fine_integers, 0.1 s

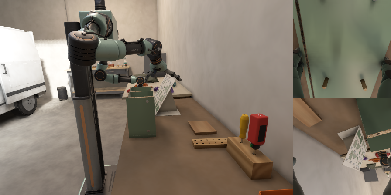R 389 -216 305, 30 57 -77, -89 46 0, 126, tips 0 -96 131, 12 95 133, -12 95 133. L 278 237 9, 1 0 -100, -100 2 -1, 126, tips 0 83 140, 12 -81 142, -12 -81 142. Base. Camera 234 -1157 458, 6 97 -25, 100 -7 -4
38890,-21589,30462,-12978,21415,4744,12610,0,-9613,13074,1152,9460,13325,-1151,9460,13325,27780,23682,886,-21903,22435,-103,12610,0,8313,14040,1152,-8084,14225,-1151,-8091,14224,0,0,0

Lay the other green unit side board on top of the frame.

38964,-21546,30460,-12986,21431,4739,12610,0,-9603,13082,1151,9459,13355,-1152,9461,13349,27741,23697,854,-22000,22533,-244,12610,0,4699,15035,1152,-5331,15074,-1152,-5337,15072,3,-2,0
